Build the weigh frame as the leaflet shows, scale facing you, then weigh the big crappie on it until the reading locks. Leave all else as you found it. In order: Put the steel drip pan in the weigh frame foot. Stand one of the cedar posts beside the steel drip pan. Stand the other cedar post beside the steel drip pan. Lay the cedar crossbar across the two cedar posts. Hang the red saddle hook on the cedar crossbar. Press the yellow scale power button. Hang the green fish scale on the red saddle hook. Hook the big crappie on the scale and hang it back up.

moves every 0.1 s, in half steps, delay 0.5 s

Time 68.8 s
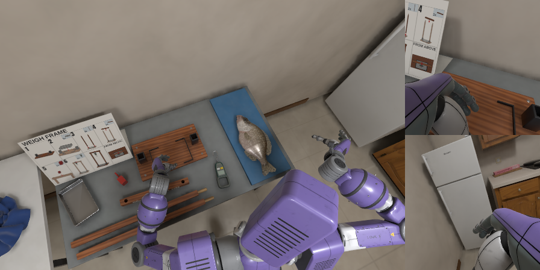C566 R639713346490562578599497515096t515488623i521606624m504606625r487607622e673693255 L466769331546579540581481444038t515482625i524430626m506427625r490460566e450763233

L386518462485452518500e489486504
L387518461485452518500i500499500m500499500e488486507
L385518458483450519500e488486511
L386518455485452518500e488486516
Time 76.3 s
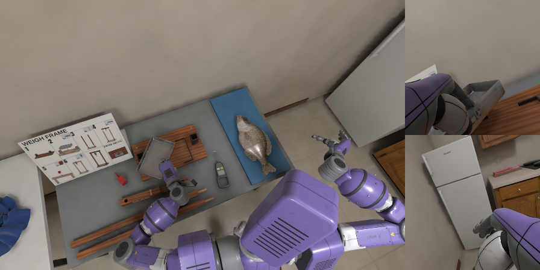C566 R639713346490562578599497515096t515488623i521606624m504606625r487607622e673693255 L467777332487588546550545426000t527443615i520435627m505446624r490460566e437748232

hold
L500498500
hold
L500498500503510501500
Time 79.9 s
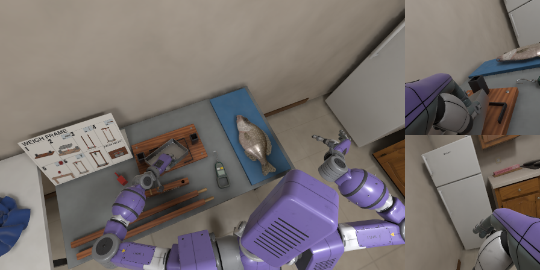C566 R639713346490562578599497515096t515488623i521606624m504606625r487607622e673693255 L471784335533592523461535415000t532434609i519442625m505448624r490460566e426724236

hold
hold
L500498500
R500492500e499488498 L500492500e502502496
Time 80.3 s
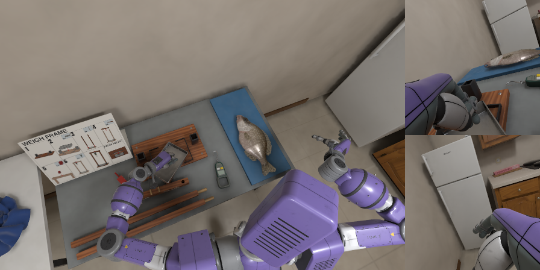C566 R639713346490562578599497515096t515488623i521606624m504606625r487607622e673693255 L470784336538591517447537424000t531428605i520450622m505448624r490460566e428728241

R500478500e500472496 L500478500e508504493
R501462497e500458496 L500464500e513500490
R501450497503500501500e501454497 L499450503e514492492
R502442499e502454499 L499442503501500502500e514484492
R500446500e501456502 L501444502e513478495
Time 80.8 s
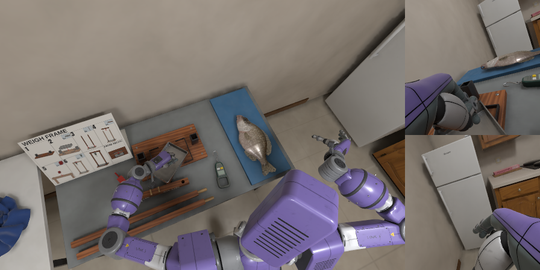C566 R639713346490562578599497515096t515488623i521606624m504606625r487607622e673693255 L470784336539591516445537426000t532428605i520450622m505448624r490460566e429730242

R500450500e501456502 L500450500e513476495
R500456500e501458502 L500456500e514476496
R500454500e501458502 L500456500e514474496
R500456500e501460502 L500454500502500499500e515472498
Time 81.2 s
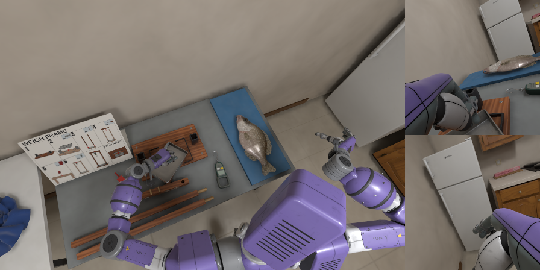C566 R639704346490561579599497515096t515488623i521606624m504606625r487607622e673686254 L470775337539591517445537426000t532428605i520450622m505448624r490460566e431729240

R500456500e503460501 L498454501e515470498
R499458498e503462501 L500456500e518470499
R499458498500500500500e502464503 L500458500e521472500
R502454499e502464503 L500456500e523472500
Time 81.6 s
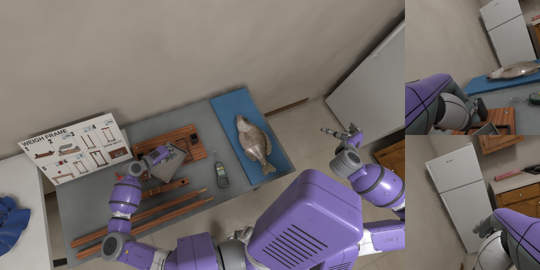C566 R639694346490561579599497515096t515488623i521606624m504606625r487607622e673677254 L470765337539591517445538426000t532428605i520450622m505448624r490460566e433725239

R501458502e503466505 L502462499e527474503
R499470503e501470506 L502472499498500501500e532478503
R499484503497500499500e500476507 L501484497497500499500e534484503
R499502503e500490507 L501504497496500500500e527500503
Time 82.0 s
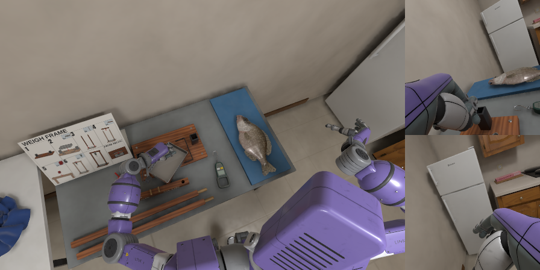C566 R639685346490561579599497515096t515488623i521606624m504606625r487607622e674669255 L470756337539590518445538426000t532428605i520450622m505448624r490460566e436719239

L501510497
hold
hold
hold
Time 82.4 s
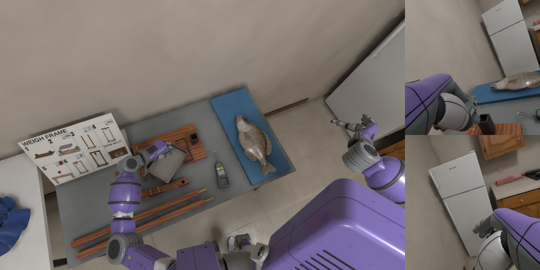C566 R639677346490561579599497515096t515488623i521606624m504606625r487607622e674662255 L470748337539590517445538426000t532428605i520450622m505448624r490460566e442713239

R500498500 L504508500496480509500t490519514i502491503m502492502
L511518498493462516500t490543520i503484503m502487502
L517524497492452518500t489542518i500483502m501487501
L515522498493452520500t490538514i500484502m500493500
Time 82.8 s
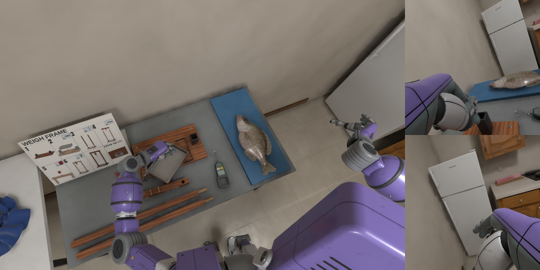C566 R639678346490562578599497515096t515488623i521606624m504606625r487607622e674661256 L470750336539591516445537425000t532428605i520450622m505448624r490460566e445714240

L516522500493454520500t491517503i501494500
L516522500493452520500t494506501
R500500500 L514522501493452520500i502500500e541548499
L513524502493452520500t498500500
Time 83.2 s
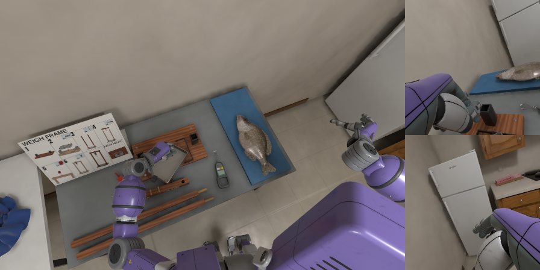C566 R639678346490562578599497515096t515488623i521606624m504606625r487607622e674661256 L471752336529594518456530415000t530447617i521443624m506438625r490460566e444713236

L513524502493452520500
L513526502491450521500
L511524503491450521500t499499500i501501501
L513526502491452521500
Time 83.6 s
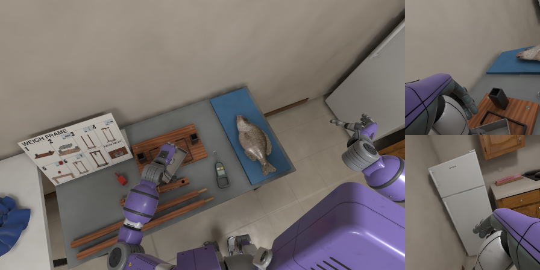C566 R639678346490562578599497515096t515488623i521606624m504606625r487607622e674661256 L473757336512597519479522405026t518474624i522432625m506433625r490460566e443715231

L514528501490450522500i501501500
L513528502490450522500
L513526502490452522500
L513528502490450522500
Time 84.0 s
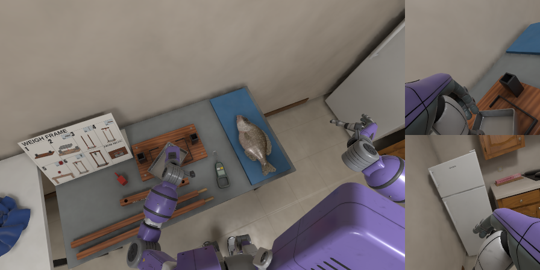C566 R639678346490562578599497515096t515488623i521606624m504606625r487607622e674661256 L475762336490599514513515402026t516474624i523432625m506433625r490460566e455726234

L513528502490452522500e570500561
L514528504489452520500e569492564
L511528503490452519500e570484566
L511526503490454519500
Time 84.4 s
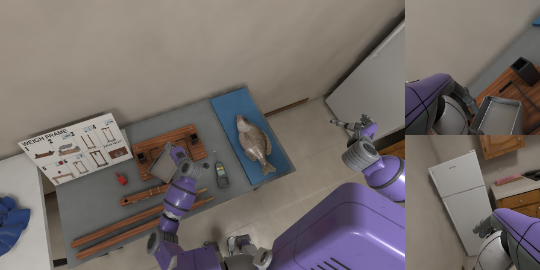C566 R639678346490562578599497515096t515488623i521606624m504606625r487607622e674661256 L477768336473596502543514411025t515473624i524434625m506433625r490460566e470733242

L507516500494470513500
hold
hold
hold
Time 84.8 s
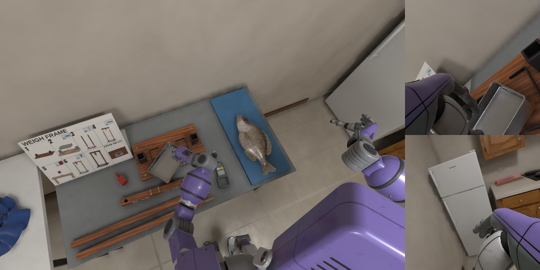C566 R639678346490562578599497515096t515488623i521606624m504606625r487607622e674661256 L479773336462591485569517429025t515473624i524434625m506433625r490460566e485734253

L496526493t500497500i500502500m500503500
L493552483498502501500t500495500i500504500m500505500
L491562480i500504500m500505500
L491552484t500497499i500501500m500501499
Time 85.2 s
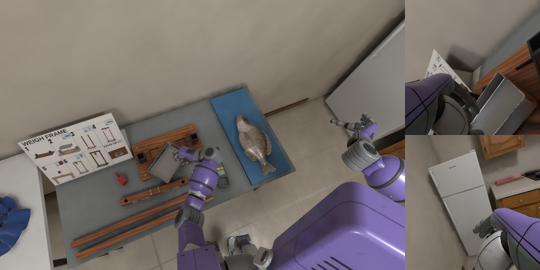C566 R639678346490562578599497515096t515488623i521606624m504606625r487607622e674661256 L480776335459588475579520442025t515473624i524434625m506433625r490460566e494730262

L494546490t500489497i499505499m500505498r500500498
L495540491t500499500i500501500m500501500r500501500
L497524495t500493498i499504499m500504499r500500499
Lt499505501i500499500m500499501r500500501
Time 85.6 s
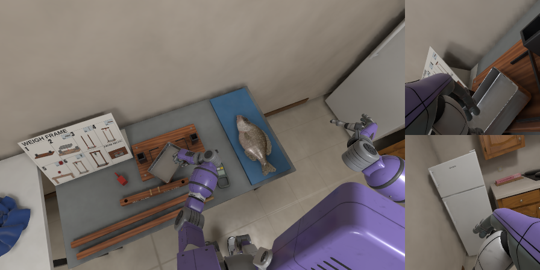C566 R639678346490562578599497515096t515488623i521606624m504606625r487607622e674661256 L479782333459587475578520441018t516469624i524436625m506437625r490460566e495731260

L500500500i500499501
Lm500498501
Lt500496501i498510498m498500500
Lt505472490i497511497
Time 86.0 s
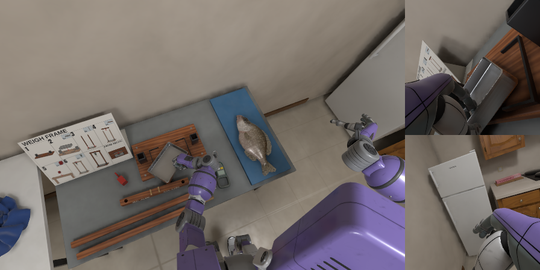C566 R639678346490562578599497515096t515488623i521606624m504606625r487607622e674661256 L478791331458587475578520441009t516463623i523440625m506440624r490460565e496732259

Li498509498
Lt506472485i499509497
Lt507468478i499514495
L500500500t507468476i498516494m499503500
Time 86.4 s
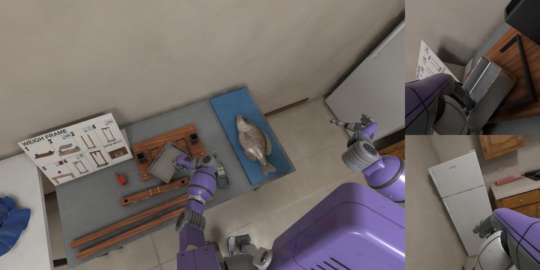C566 R639678346490562578599497515096t515488623i521606624m504606625r487607622e674661256 L478792331459587475578520441013t515467624i523439626m506440625r490460566e496733259

Lm499506500
Lt505472479m500510498
Lt505475481i499521493m501514496
hold
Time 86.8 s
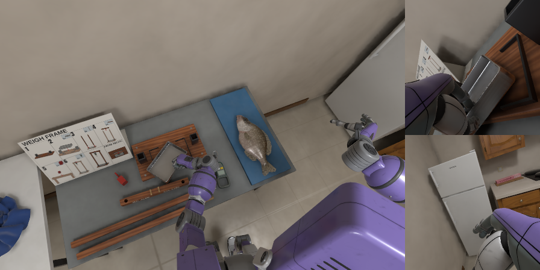C566 R639678346490562578599497515096t515488623i521606624m504606625r487607622e674661256 L478792331459587475578520441000t518451620i522440626m504438625r490460566e496733259

hold
L503486498507508500500
L509474495514520501500
L511470491516528500500
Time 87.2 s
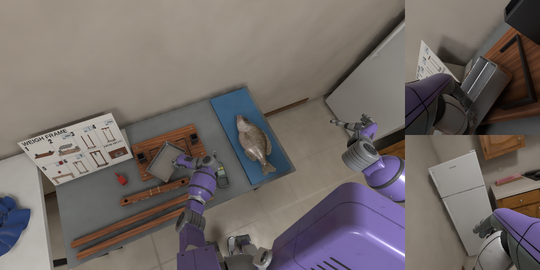C566 R639678346490562578599497515096t515488623i521606624m504606625r487607622e674661256 L478792331458587475578520441000t519445617i520436627m503437628r490460566e496733259

L510476494512528500500
L510480497505530501500
L506484499501530502500
L503486498500532500500e456500472
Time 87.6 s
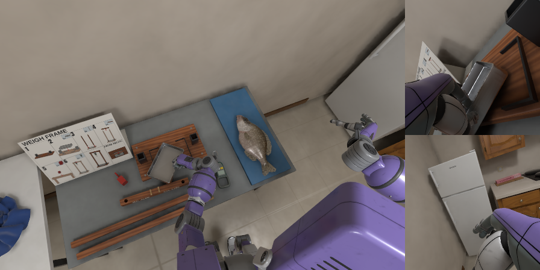C566 R639678346490562578599497515096t515488623i521606624m504606625r487607622e674661256 L478790331457588479576522438000t520446617i520436627m503439628r490460566e495733257

R500500500 L502488499499532498500e453496474
L492488502498530497500
L484488505496528493500
L476486507497528490500
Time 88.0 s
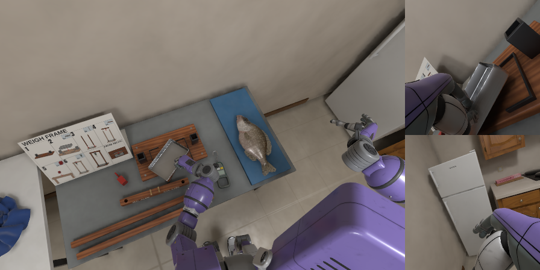C566 R639678346490562578599497515096t515488623i521606624m504606625r487607622e674661256 L480786330455589494561526426000t520445617i520436627m503439628r490460566e487737247

L474486508496530489500
L473484509494530490500
L475484510494526490500
L484490505496516493500
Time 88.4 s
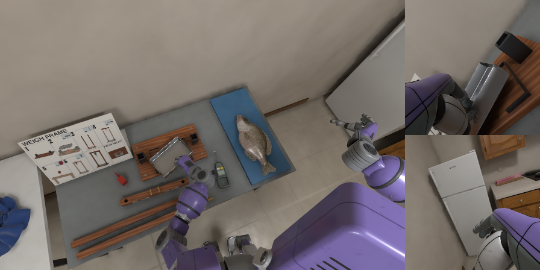C566 R639678346490562578599497515096t515488623i521606624m504606625r487607622e674661256 L480783331456590502544524413000t520445617i520436627m503439628r490460566e478737241

hold
hold
L502498499503500501500
hold
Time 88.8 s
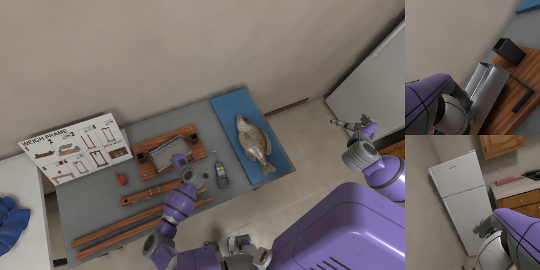C566 R639678346490562578599497515096t515488623i521606624m504606625r487607622e674661256 L475781333464593507527517405000t520445617i520436627m503439628r490460566e467733238

hold
L498510501507504505500
L498520501511510507500
L499526498512512509500
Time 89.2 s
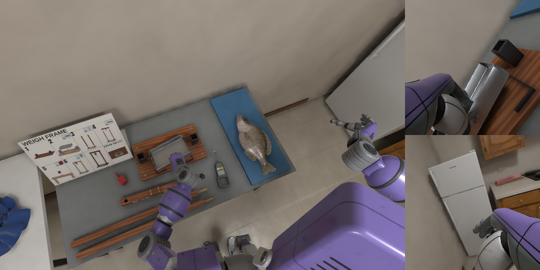C566 R639678346490562578599497515096t515488623i521606624m504606625r487607622e674661256 L474780333467594507522515404000t520445617i520436627m503439628r490460566e463731237

L499524498512512509500
L501528497507506508500
L499528498
L497518499
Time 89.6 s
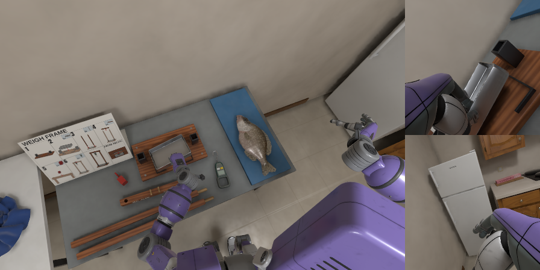C566 R639678346490562578599497515096t515488623i521606624m504606625r487607622e674661256 L474782333465593510520518404000t520445616i520436627m503439628r490460566e463731237

L494510497501502502500
L495508499500502507500
L500512500497502511500
L502508511499500510500e508500518
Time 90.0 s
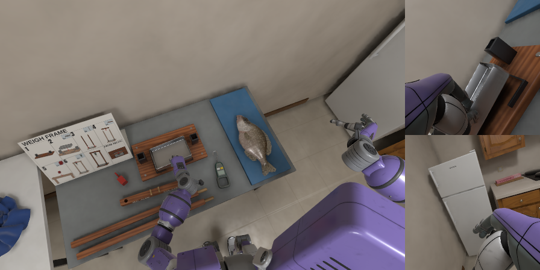C566 R639678346490562578599497515096t515488623i521606624m504606625r487607622e674661256 L473787333461590518513524404000t520445617i520436627m503439628r490460566e464732234

L497504515503500505500
L497508511509500504500
L500516500513500506500
L501520497516500507500
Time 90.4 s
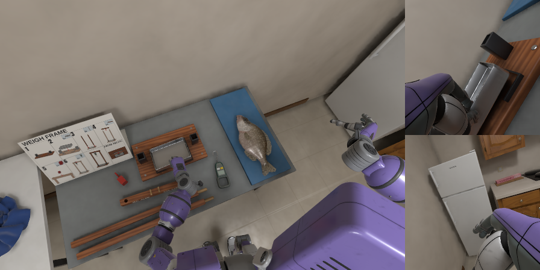C566 R639678346490562578599497515096t515488623i521606624m504606625r487607622e674661256 L472790333459589517511524404000t520445617i520436627m503439628r490460566e465733233

L502518496515500505500
L502512499
L502504499505500501500
hold
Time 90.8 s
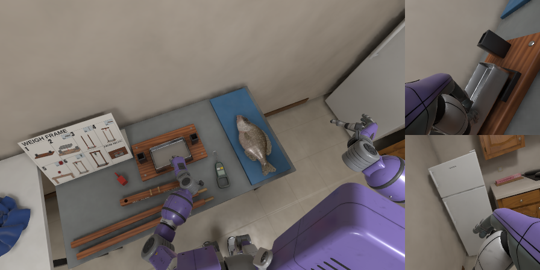C566 R639678346490562578599497515096t515488623i521606624m504606625r487607622e674661256 L472792334455587520510527404000t521445617i520436627m503439628r490460566e467733236

hold
L500500500500500500500t502481487i500516496m501508497
Lt501493496i500506499m500503499
L500498500t500501500i499500500m500499500
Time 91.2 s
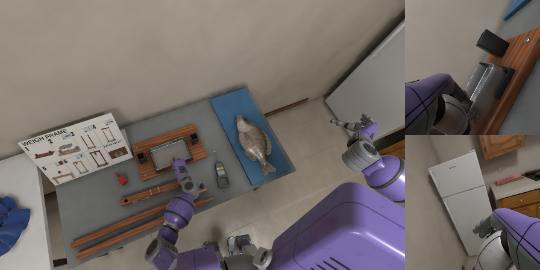C566 R639678346490562578599497515096t515488623i521606624m504606625r487607622e674661256 L472795334452584526509534407000t520445617i520436627m503439628r490460566e470735233

L503492501500500500500t500501500i500500499
L505472501t500502500i500499499m500498499
L508452498t500501500i500498500
L505440481498498501500t499509503i500496500m500495499
L498446457495494503500t497521505i502494499m501492498
L481466423491488508500t496526506i503492499m502490499
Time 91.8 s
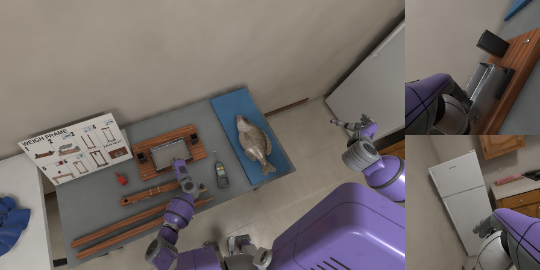C566 R639678346490562578599497515096t515488623i521606624m504606625r487607622e674661256 L472795334452584526509535407000t520446617i520434628m503438629r490460566e470735233

L468488396487484510500t496521504i503495499m502493499e467488438
L460502382483482510500t498513502i502499499m502497499
L455506378481482511500
L455508383481482511500t499503501
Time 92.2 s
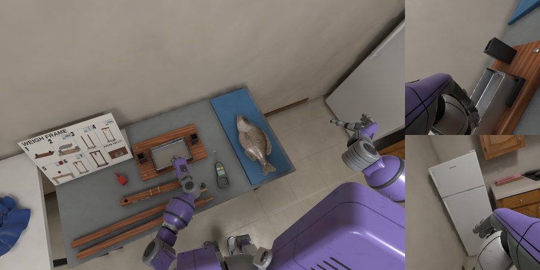C566 R639678346490562578599497515096t515488623i521606624m504606625r487607622e674661256 L474787333452584526510534407002t520450618i519432627m503435627r490460566e467734231

L454510381478482510500t499502500e472472440
L455510383478480510500e471468445
L453512379478482510500
L455512387477484509500
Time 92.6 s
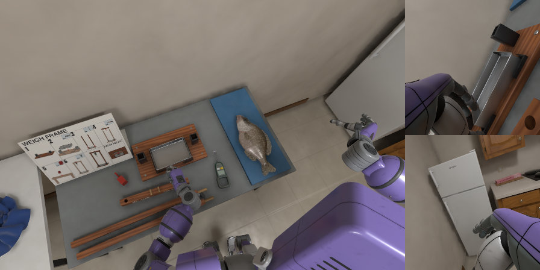C566 R639678346490562578599497515096t515488623i521606624m504606625r487607622e674661256 L468782313446583514517527405036t516477624i523425626m505426626r490460566e460732219

L458512395477484509500
L463510408479486508500
L470508425485488506500
L483504454490492503500
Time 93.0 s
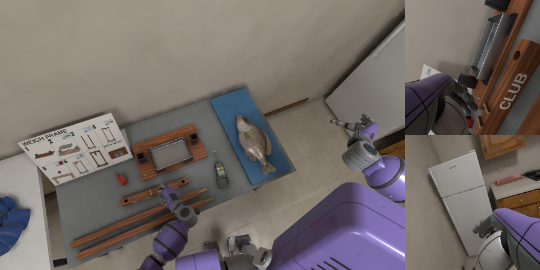C566 R639678346490562578599497515096t515488623i521606624m504606625r487607622e674661256 L458784288440580496527515405039t515480624i523426625m506426625r490460566e454726206

hold
hold
hold
hold
